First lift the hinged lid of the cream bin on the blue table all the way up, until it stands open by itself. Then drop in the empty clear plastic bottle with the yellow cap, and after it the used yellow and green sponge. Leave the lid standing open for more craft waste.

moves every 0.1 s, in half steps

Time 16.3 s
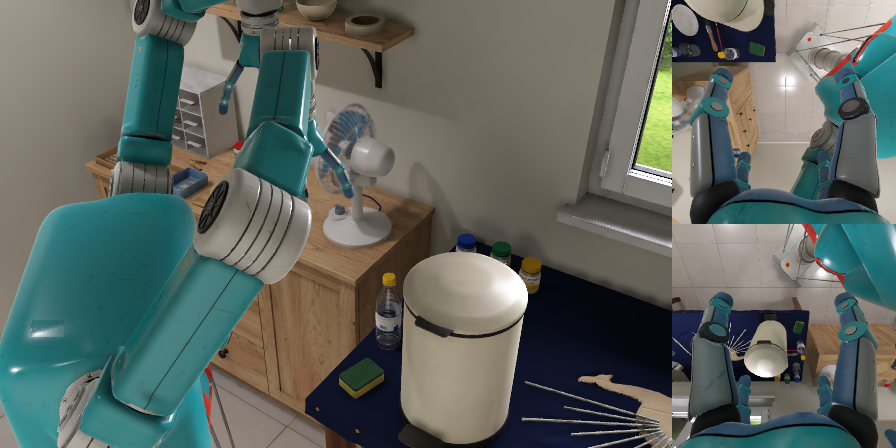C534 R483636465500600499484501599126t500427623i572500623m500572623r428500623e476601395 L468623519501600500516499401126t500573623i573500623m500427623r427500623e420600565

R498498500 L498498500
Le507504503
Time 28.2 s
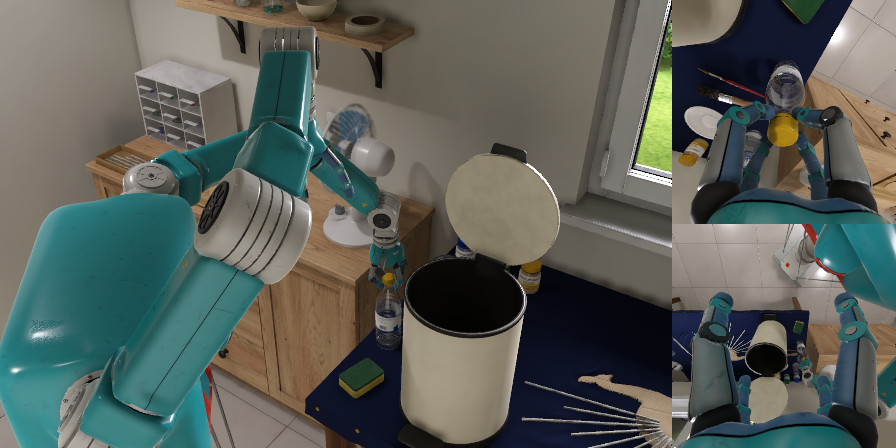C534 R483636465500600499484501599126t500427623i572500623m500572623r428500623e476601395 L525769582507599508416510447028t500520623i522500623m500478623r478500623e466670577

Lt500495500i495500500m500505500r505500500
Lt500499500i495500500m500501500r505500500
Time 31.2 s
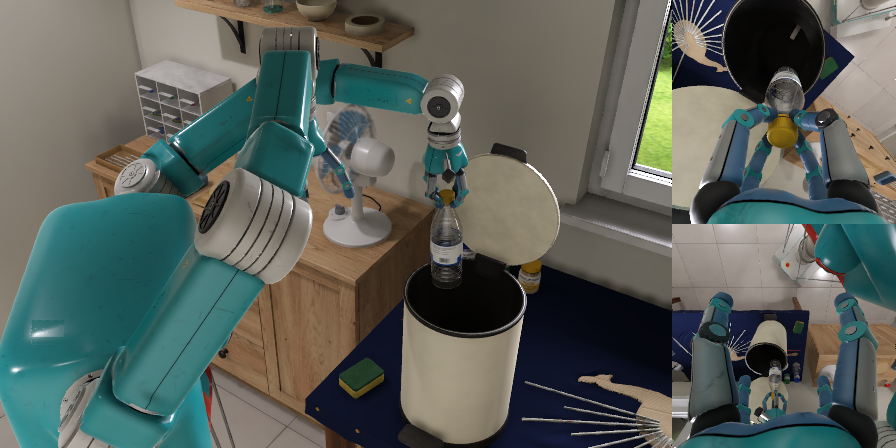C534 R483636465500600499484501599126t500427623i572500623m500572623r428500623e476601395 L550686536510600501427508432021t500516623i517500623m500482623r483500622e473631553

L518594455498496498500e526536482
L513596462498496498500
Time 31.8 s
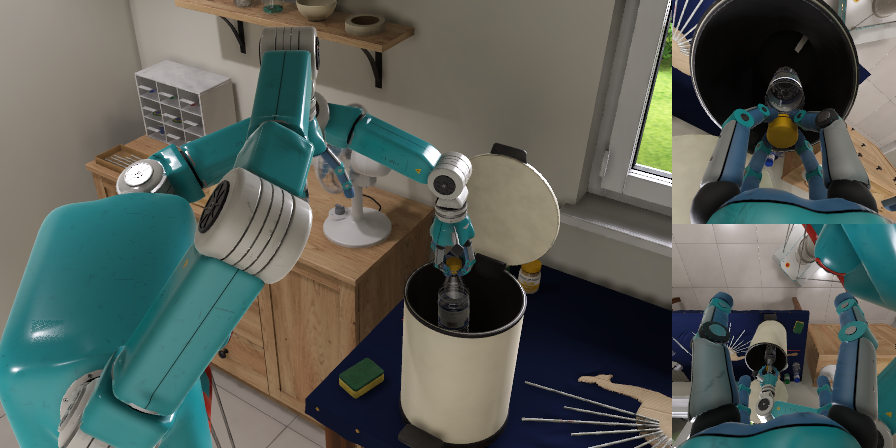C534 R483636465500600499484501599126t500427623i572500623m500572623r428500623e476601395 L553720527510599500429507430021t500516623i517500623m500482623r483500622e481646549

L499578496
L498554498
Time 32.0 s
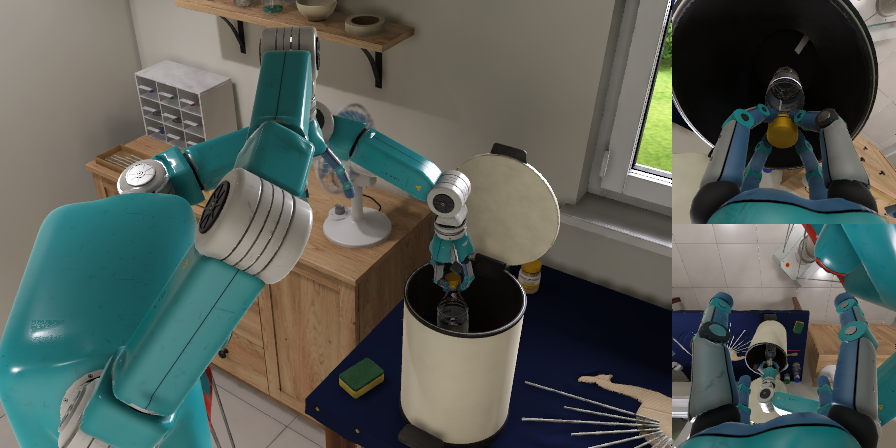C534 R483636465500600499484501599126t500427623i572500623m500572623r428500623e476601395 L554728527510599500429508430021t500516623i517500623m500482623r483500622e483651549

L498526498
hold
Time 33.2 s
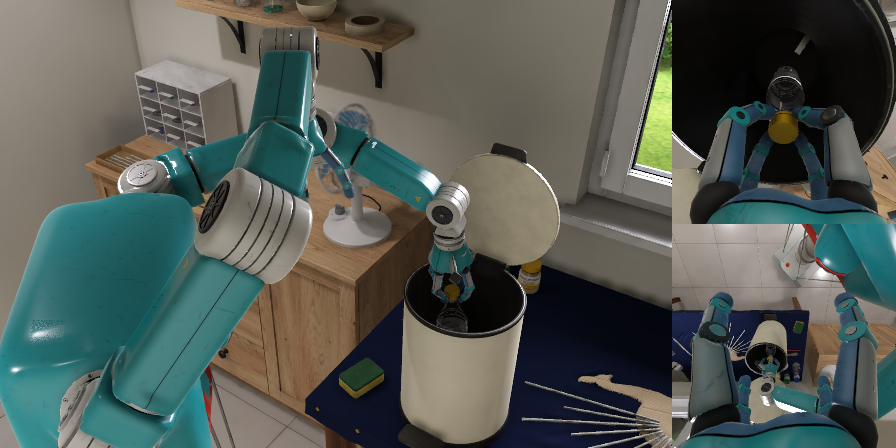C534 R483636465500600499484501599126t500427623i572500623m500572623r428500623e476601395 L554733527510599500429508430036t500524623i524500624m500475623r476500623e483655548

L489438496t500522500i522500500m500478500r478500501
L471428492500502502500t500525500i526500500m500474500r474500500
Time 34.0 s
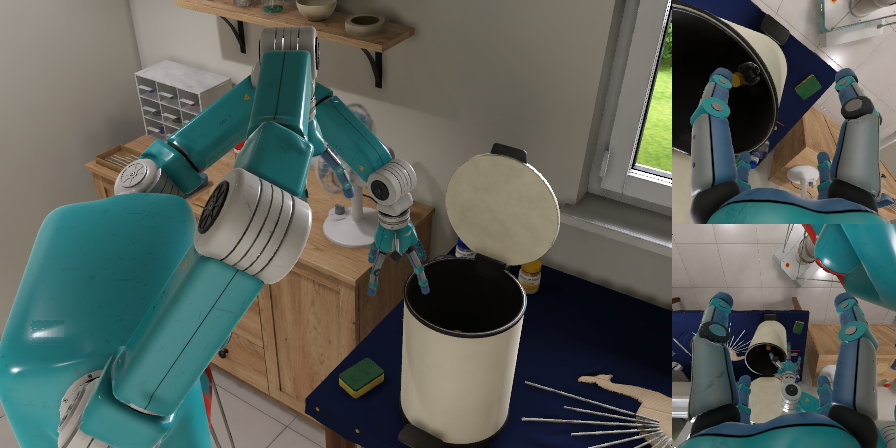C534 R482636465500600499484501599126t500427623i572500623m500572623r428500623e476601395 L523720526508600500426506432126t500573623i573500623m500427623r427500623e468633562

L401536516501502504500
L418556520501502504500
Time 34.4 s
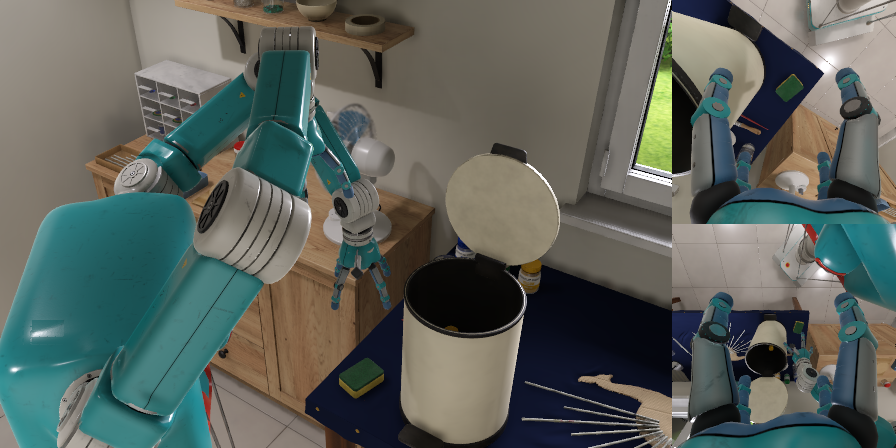C534 R482636465500600499484501599126t500427623i572500623m500572623r428500623e476600395 L507735531505600500425504433126t500573623i573500623m500427623r427500623e463634569

L480596529500502502500e515566520
L492600529500502502500
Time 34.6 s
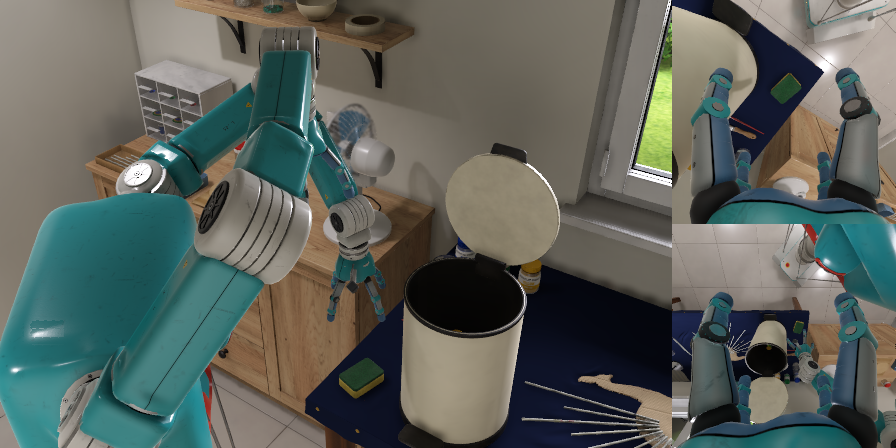C534 R483636465500600499484501599126t500427623i572500623m500572623r428500623e476601395 L505746534505600500425503434126t500573623i573500623m500427623r427500623e465641572

L498600527500502502500
L500600526500502502500e517582508
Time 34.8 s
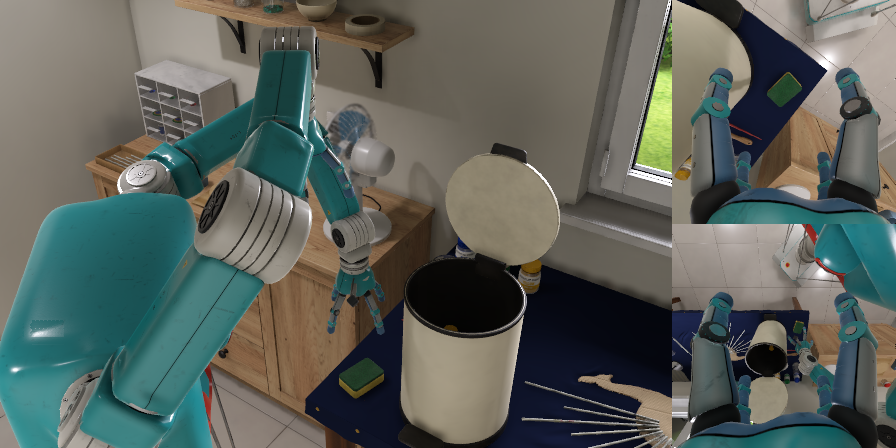C534 R483636465500600499484501599126t500427623i572500623m500572623r428500623e476601395 L505757537503600500424503434126t500573623i573500623m500427623r427500623e468649572

L500600526500504502500e513584506
L500600528500502502500
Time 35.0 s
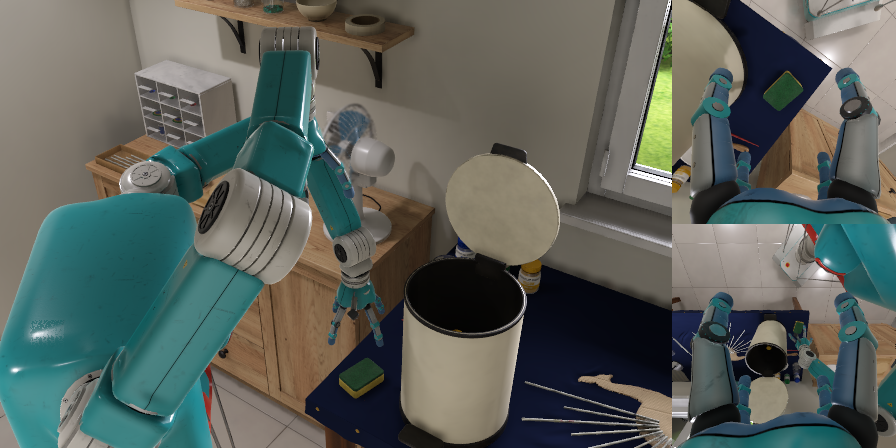C534 R483636465500600499484501599126t500427623i572500623m500572623r428500623e476601395 L506769540502600500424502435126t500573623i573500623m500427623r427500623e469659573

L502600526500502502500
L503598518500502502500
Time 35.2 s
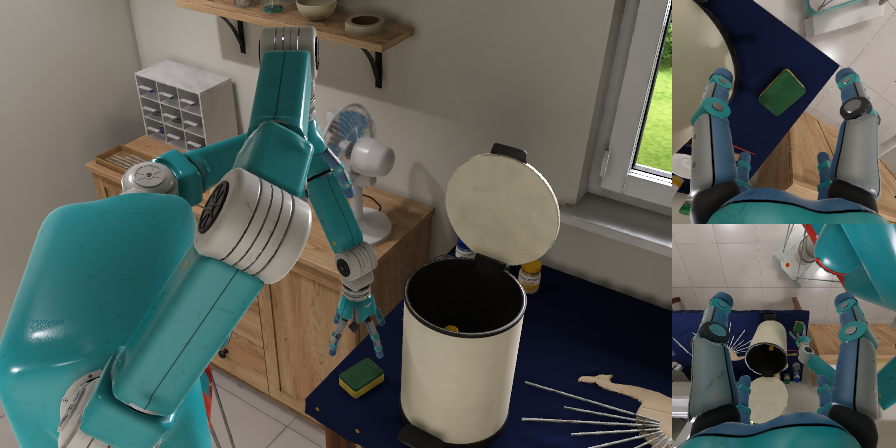C534 R483636465500600499484501599126t500427623i572500623m500572623r428500623e476601395 L506780543501600500423501436126t500573623i573500623m500427623r427500623e471667572

L502594514500502502500
L501576508
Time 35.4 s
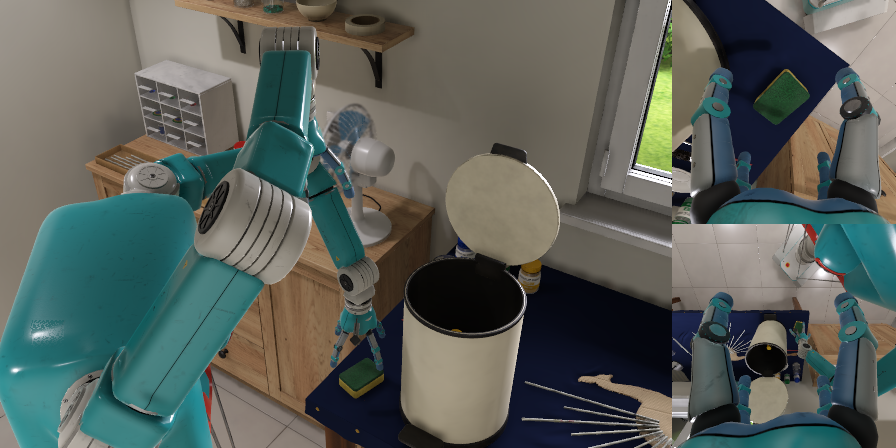C534 R483636465500600499484501599126t500427623i572500623m500572623r428500623e476601395 L506791544500600500423500436126t500573623i573500623m500427623r427500623e472677570

L499552504
L498526500
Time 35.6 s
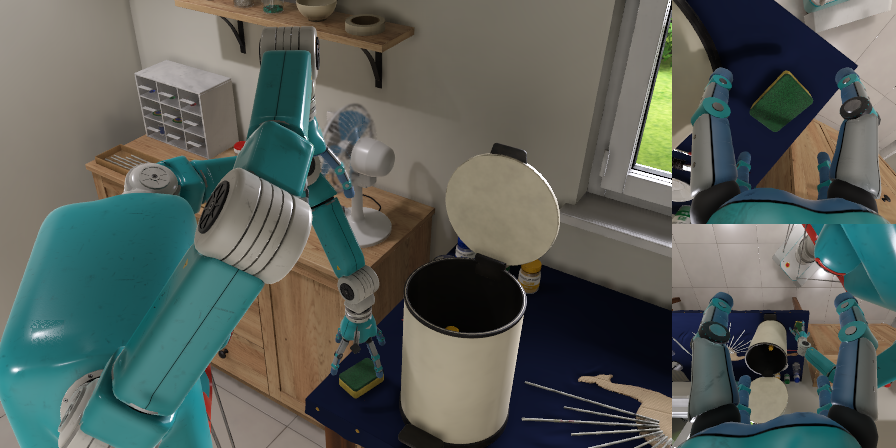C534 R483636465500600499484501599126t500427623i572500623m500572623r428500623e476601395 L506796545500600500423500436126t500573623i573500623m500427623r427500623e472682568

hold
hold
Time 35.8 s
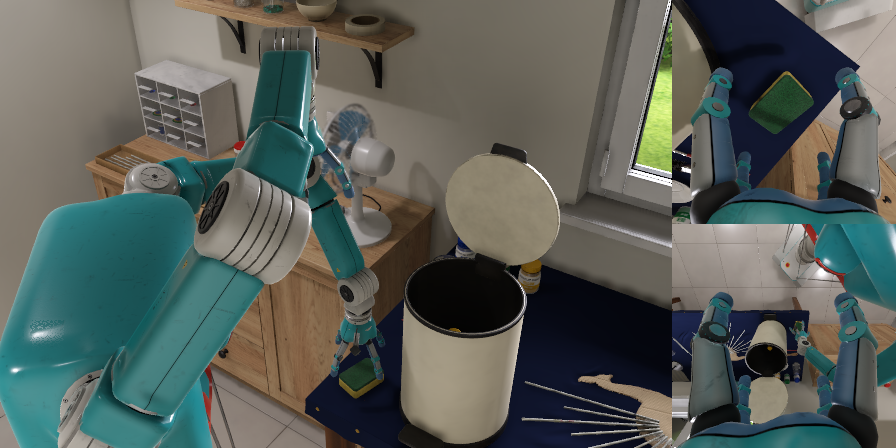C534 R483636465500600499484501599126t500427623i572500623m500572623r428500623e476601395 L506796545500600500423500436126t500573623i573500623m500427623r427500623e472683568

hold
hold
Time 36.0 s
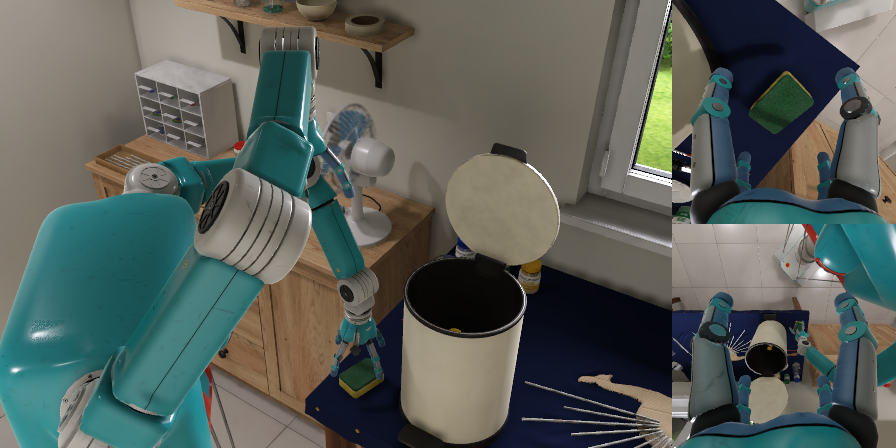C534 R483636465500600499484501599126t500427623i572500623m500572623r428500623e476601395 L506796545500600500423500436126t500573623i573500623m500427623r427500623e472683568

hold
hold
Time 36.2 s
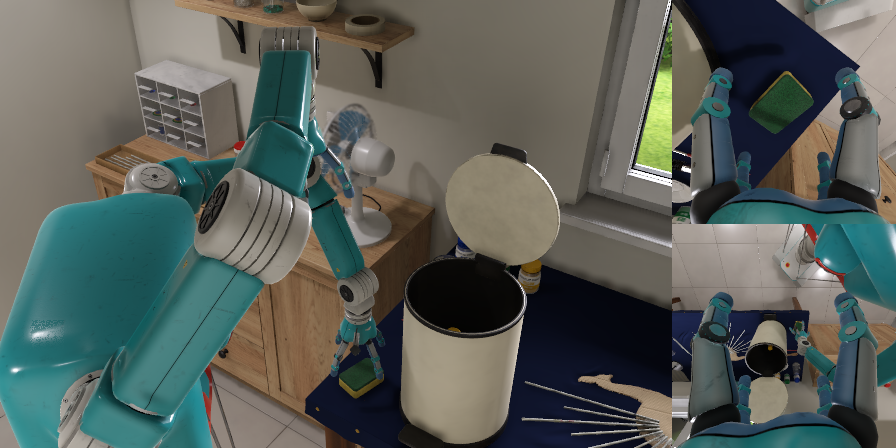C534 R483636465500600499484501599126t500427623i572500623m500572623r428500623e476601395 L506796545500600500423500436126t500573623i573500623m500427623r427500623e472683568

hold
hold
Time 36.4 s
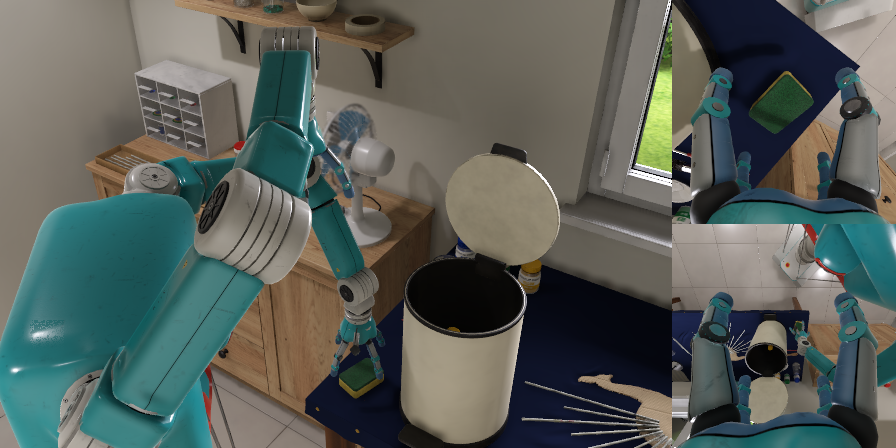C534 R483636465500600499484501599126t500427623i572500623m500572623r428500623e476601395 L506796545500600500423500436126t500573623i573500623m500427623r427500623e472683568

hold
hold
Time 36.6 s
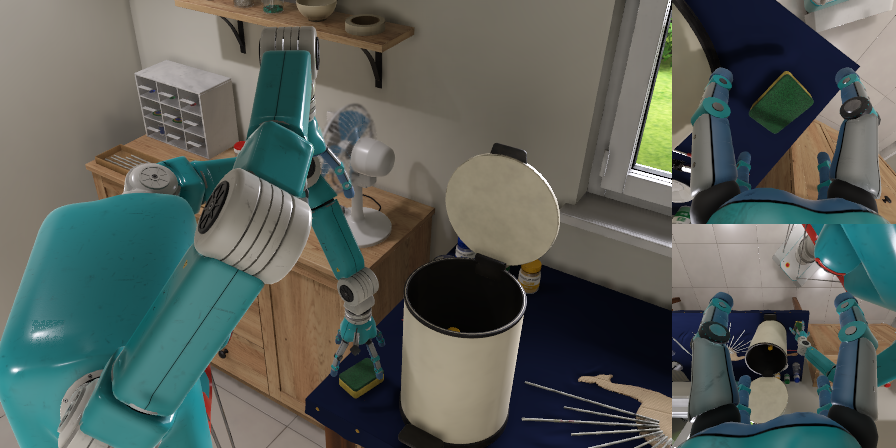C534 R483636465500600499484501599126t500427623i572500623m500572623r428500623e476601395 L506796545500600500423500436126t500573623i573500623m500427623r427500623e472683568

hold
hold
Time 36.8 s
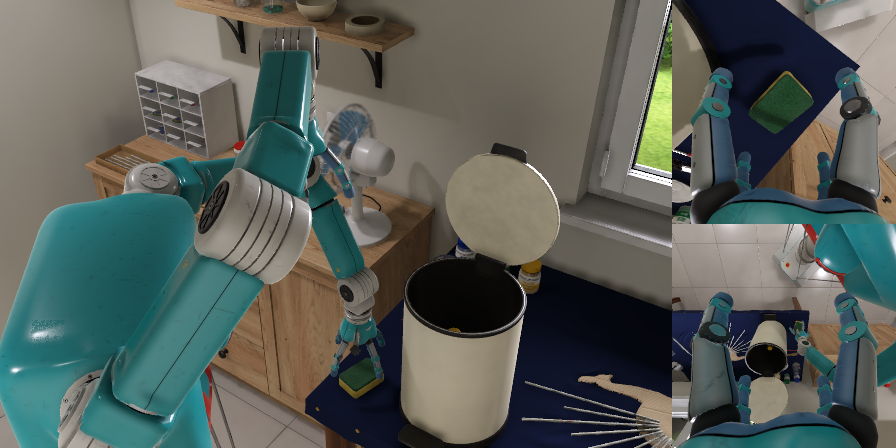C534 R483636465500600499484501599126t500427623i572500623m500572623r428500623e476601395 L506796545500600500423500436126t500573623i573500623m500427623r427500623e472683568

hold
L503524506t500491500i492500500m500508500r508500500
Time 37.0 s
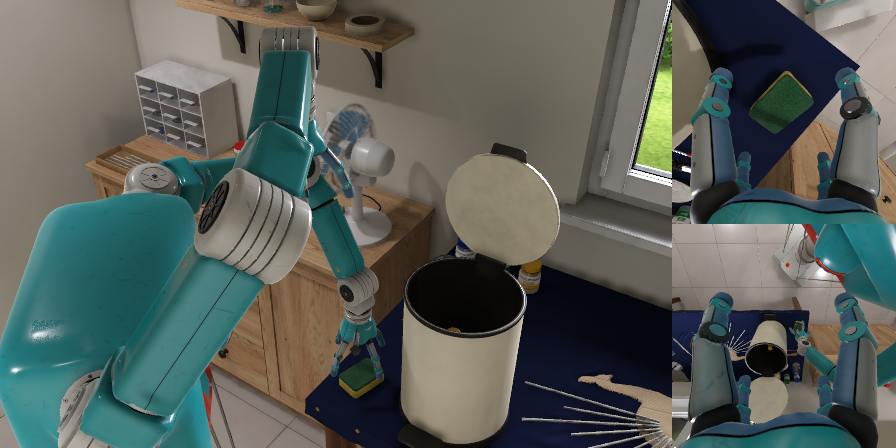C534 R483636465500600499484501599126t500427623i572500623m500572623r428500623e476601395 L506797545500600500423500436126t500573623i573500623m500427623r427500623e472683568

L508552513t500487500i488500500m500512500r512500500
L506566513t500488500i489500500m500511500r511500500
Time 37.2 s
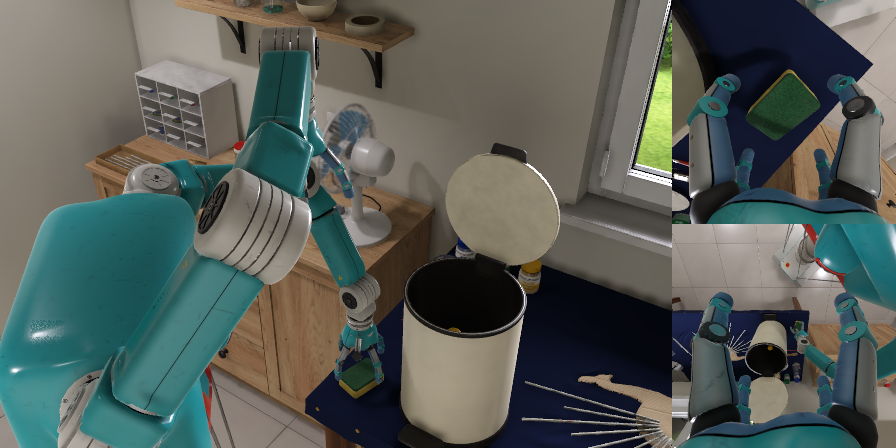C534 R483636465500600499484501599126t500427623i572500623m500572623r428500623e476601395 L507804546500600500423500436113t500563623i563500624m500437624r437500623e472689567

L505564509500500500500t500491500i490500499m500510499r511500499
L501550506t500494500i490500499m500511499r511500499
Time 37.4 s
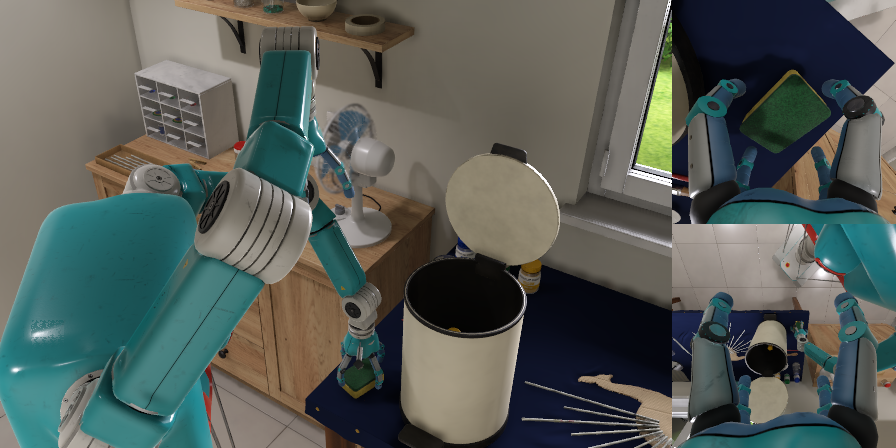C534 R483636465500600499484501599126t500427623i572500623m500572623r428500623e476601395 L508811547499600500423500436102t500558623i557500623m500443623r443500623e471696564

L501534504t500495500i489500500m500511500r512500500
L500516502t500495500i488500500m500512500r513500500
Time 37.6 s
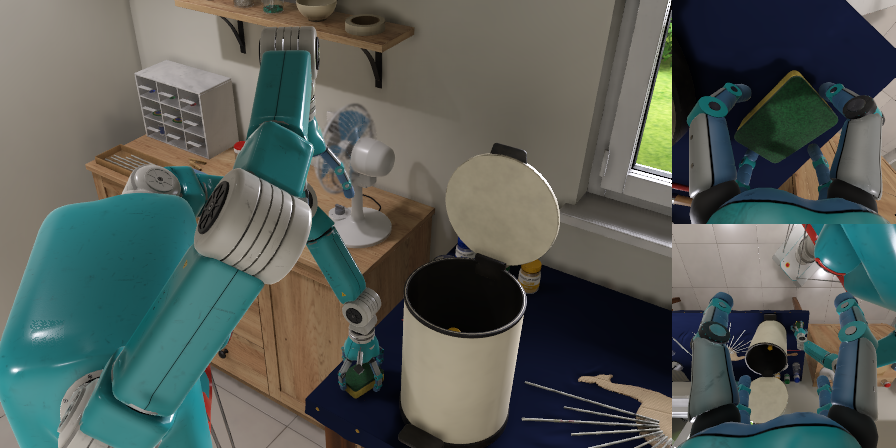C534 R483636465500600499484501599126t500427623i572500623m500572623r428500623e476601395 L508814548500600500423500436092t500554623i551500623m500449623r450500623e470700562

Lt500494500i488500500m500512500r513500500
Lt500493500i488500500m500512500r512500500
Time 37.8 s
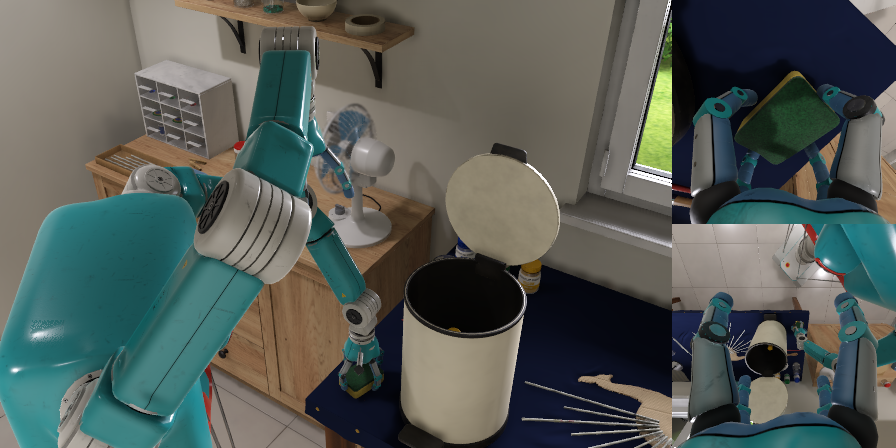C534 R483636465500600499484501599126t500427623i572500623m500572623r428500623e476601395 L508814548500600500423500436086t500552623i544500623m500453623r458500623e470701562

Lt500491500i494500500m500512500r505500500
L498500500t500489500i495500500r505500500
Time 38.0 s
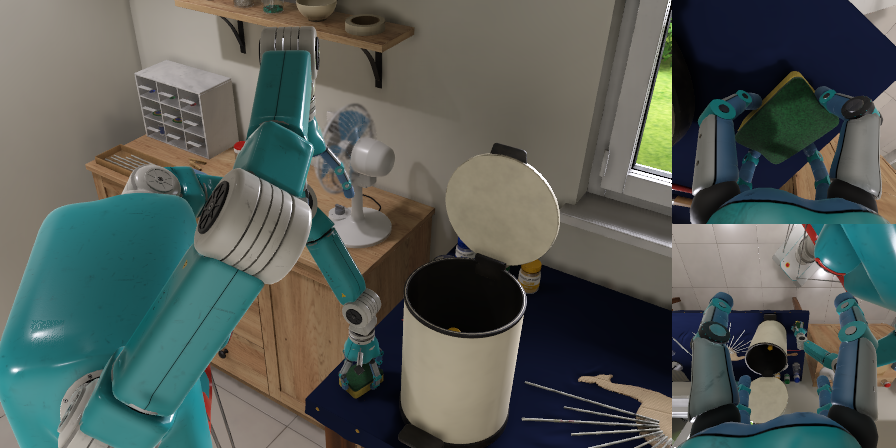C534 R483636465500600499484501599126t500427623i572500623m500572623r428500623e476601395 L508814548500600500423500436080t500549623i540500623m500456623r461500623e470701562

Lt500489500i496500500m500499500
Lt500497500i493500499m500506499r506500499
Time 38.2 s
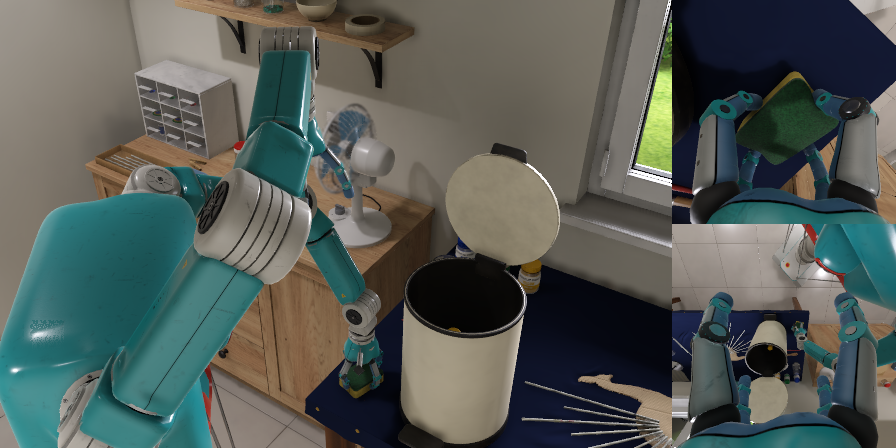C534 R482636465500600499484501599126t500427623i572500623m500572623r428500623e476601395 L508814548500600500423500436078t500546623i538500623m500455623r463500623e470701562

Lt500492499i485500497m500516497r515500497
L500494500t500486498i478500494m500526495r522500494
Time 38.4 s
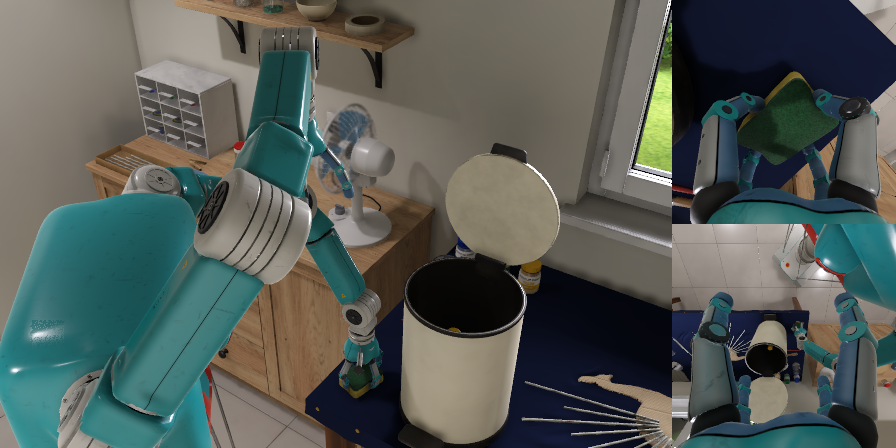C534 R483636465500600499484501599126t500427623i572500623m500572623r428500623e476601395 L508814548500600500423500436073t500545623i534500623m500459623r468500622e470701562

L500474500t500484497i479500493m500525494r521500493
L500446502t500484497i480500494m500523494r519500494
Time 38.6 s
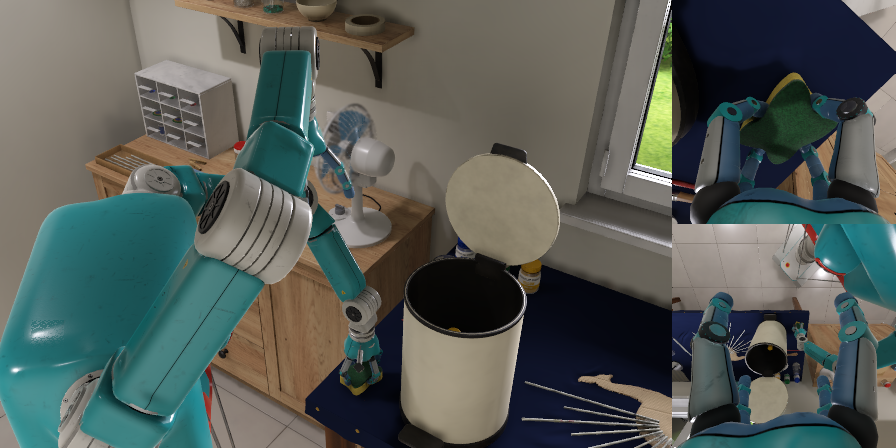C534 R483636465500600499484501599126t500427623i572500623m500572623r428500623e476601395 L508811548500600500423500436060t500540622i527500621m500467622r474500621e470699563

L500420502500498500500t500485497i482500494m500520494r517500494e512424527
L501404504500494498500t500489498i487500496m500515496r513500496
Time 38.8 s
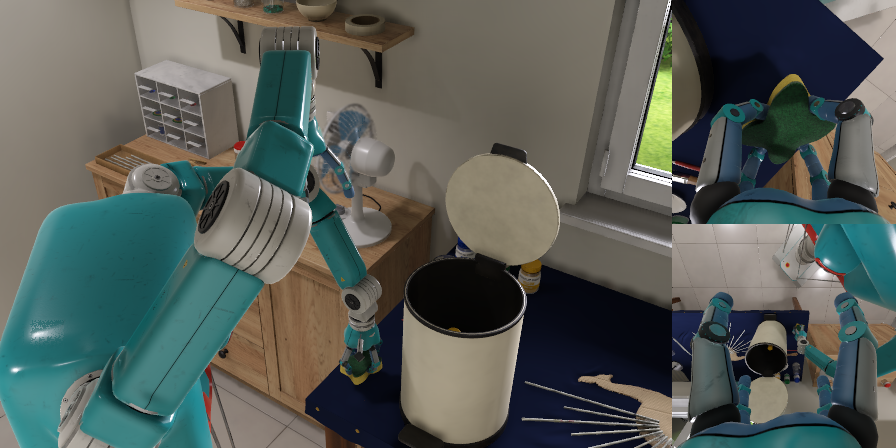C534 R483636465500600499484501599126t500427623i572500623m500572623r428500623e476601395 L508801548500600500424501435054t500537622i524500621m500470622r477500620e471691566

L501396506500492498500t500492499i491500498m500511498r508500498
L501394508500492498500t500495499i494500499m500508499r505500499
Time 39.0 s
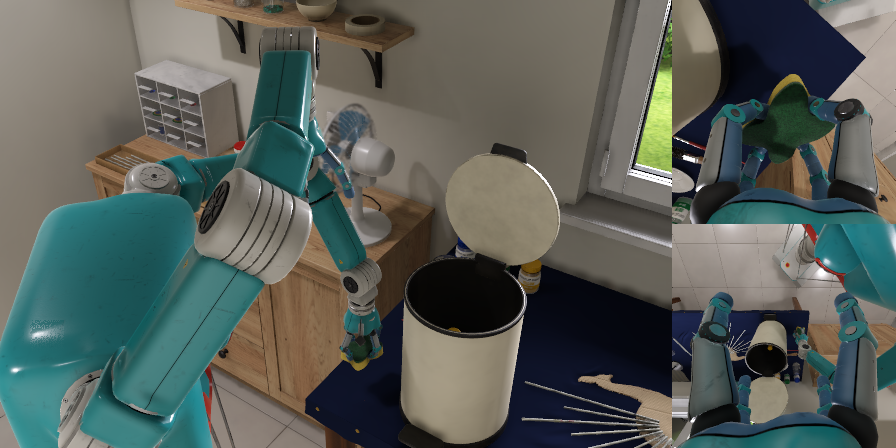C534 R483636465500600499484501599126t500427623i572500623m500572623r428500623e476601395 L509790549502600500426501433055t500537622i525500622m500469622r476500621e471681570

L503394510500490498500t500496500i496500500m500506500r503500500
L503394508498490498500t500497500i497500499m500505499r503500500
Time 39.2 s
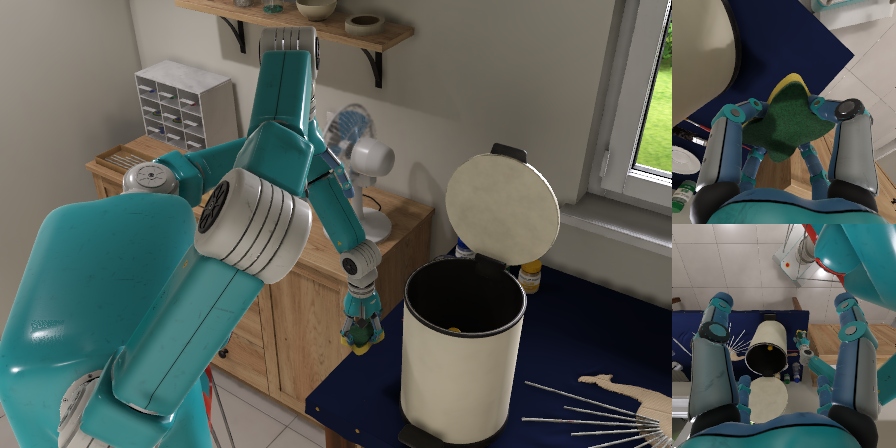C534 R483636465500600499484501599126t500427623i572500623m500572623r428500623e476601395 L509779550503600500428502430059t500539623i527500623m500466624r474500623e469672574

L505394507497490496500t500497500i497500499m500505499r503500500e473422526
L505394509499490496500t500497500i497500499m500505499r503500499e473424520
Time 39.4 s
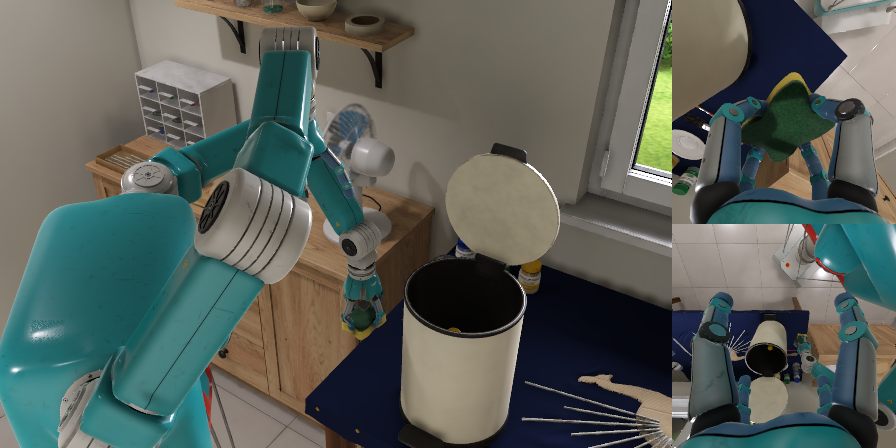C534 R483636465500600499484501599126t500427623i572500623m500572623r428500623e476601395 L510767551505600499431503428063t500540623i529500623m500464624r472500624e466663577

L506394511500490498500r503500499
L507396509500490498500t500496499i496500499m500506499
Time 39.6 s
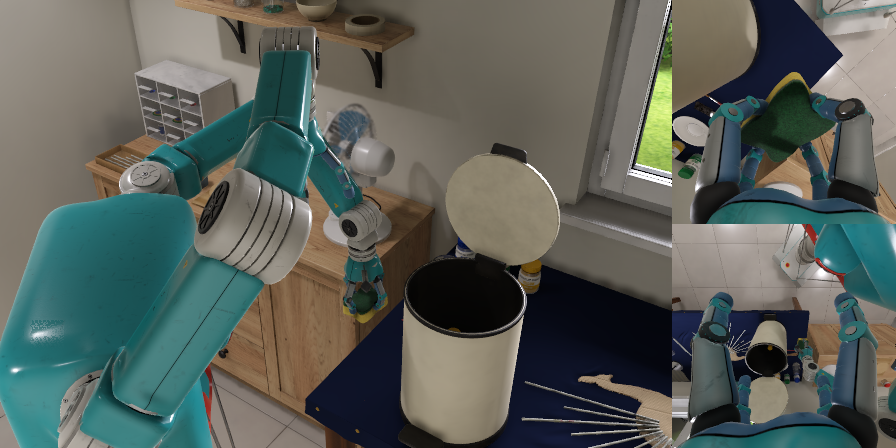C534 R483636465500600499484501599126t500427623i572500623m500572623r428500623e476601395 L511755552506600499434503425065t500541624i530500624m500463624r470500624e462655579

L509396509500492498500t500496499r504500499
L513394506500492498500
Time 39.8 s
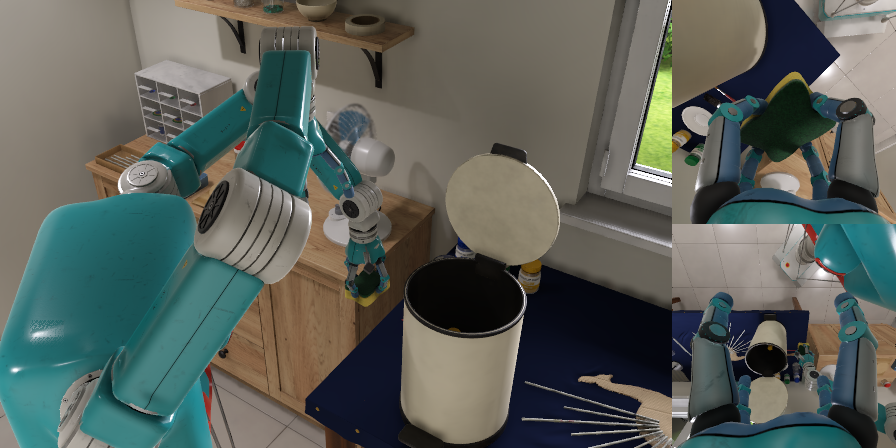C534 R483636465500600499484501599126t500427623i572500623m500572623r428500623e476601395 L512744553507600499436504423067t500542623i531500624m500462624r470500624e458649581

L520396501500490498500t500493499i491500498m500511498r508500498e476450501
L530400496499490496500t500490499i488500497m500514497r511500497e489456492
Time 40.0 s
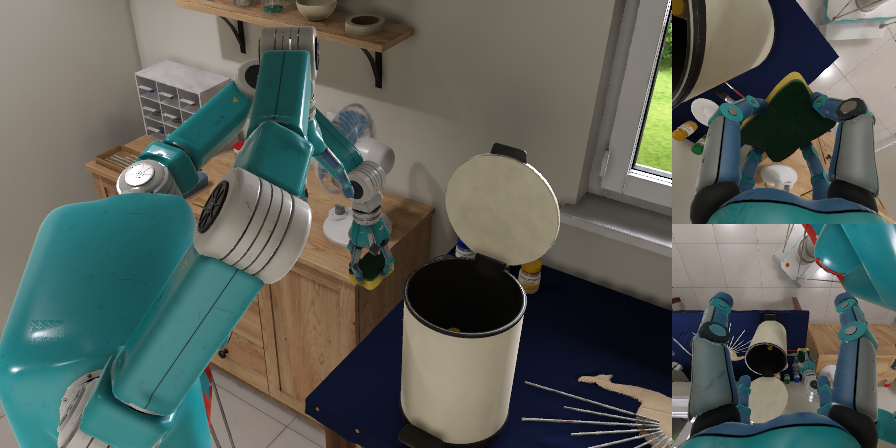C534 R482636465500600499484501599126t500427623i572500623m500572623r428500623e476601395 L515733553508600499440504420066t500542623i531500624m500463624r470500624e455644581

L544412485499490496500i487500496m500515496r513500496
L561426475500490498500i489500497m500513497r511500497
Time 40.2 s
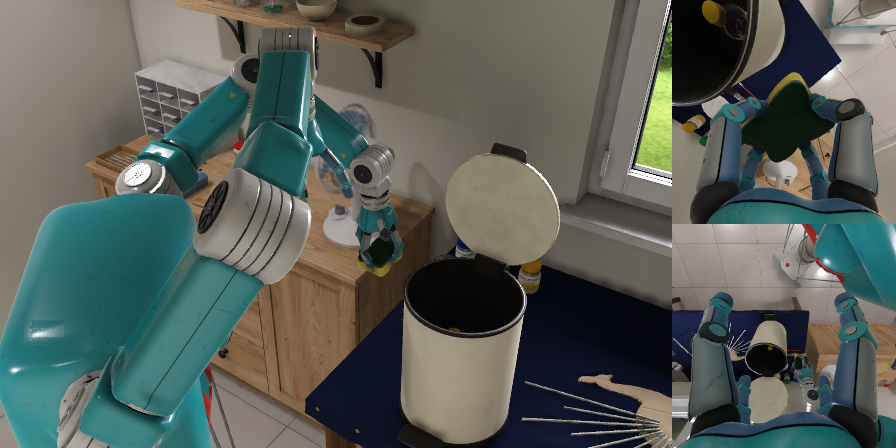C534 R482636465500600499484501599126t500427623i572500623m500572623r428500623e476601395 L520724551509600499443505418062t500540623i528500623m500465623r472500624e455640580

L577448462500490498500t500494499i493500498m500510498r507500498
L586470455501492496500t500495499i495500498m500508498r505500498
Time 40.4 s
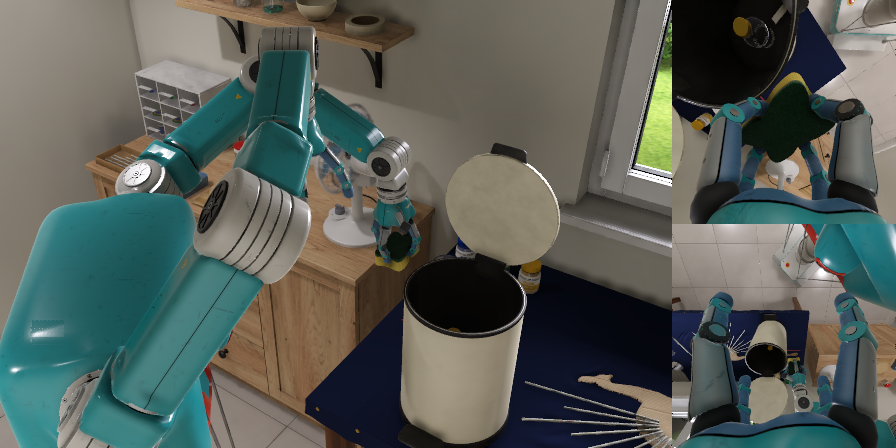C534 R482636465500600499484501599126t500427623i572500623m500572623r428500623e476601395 L529719547510599500446505416062t500540623i529500623m500465623r472500624e460639575

L590486452501492496500t500496500i496500499m500507499r504500499
L590496450499490496500t500496499m500506499r504500499
